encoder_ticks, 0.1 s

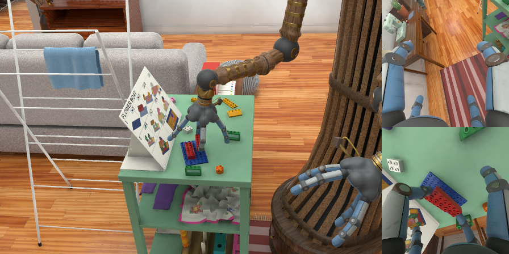R joints -1 5 -7 90 -4 -88 -60, 608 -201 830, 15 -5 -99, 38 92 1, 91, tips 0 -55 179, 116 0 177, 0 55 178, -124 0 174. L joints 20 3 28 109 43 -90 36, 590 492 1041, 71 -27 -65, -29 -95 8, 195, tips 0 110 179, 110 0 179, 0 -110 179, -110 0 179. Torso joints 566. Base. Camera 1195 1073 1869, -33 -75 -57, -90 44 -7
2037,2109,1967,3076,2002,1046,1369,91,0,-55,179,116,0,177,0,55,178,-124,0,174,2272,2085,2367,3285,2542,1028,2458,195,0,110,179,110,0,179,0,-110,179,-110,0,179,566,0,0,2048

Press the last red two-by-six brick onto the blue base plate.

2047,2105,1970,3072,2007,1066,1295,76,0,-47,176,116,0,177,0,43,175,-129,0,171,2272,2085,2367,3285,2542,1028,2458,195,0,110,179,110,0,179,0,-110,179,-110,0,179,566,0,0,2048
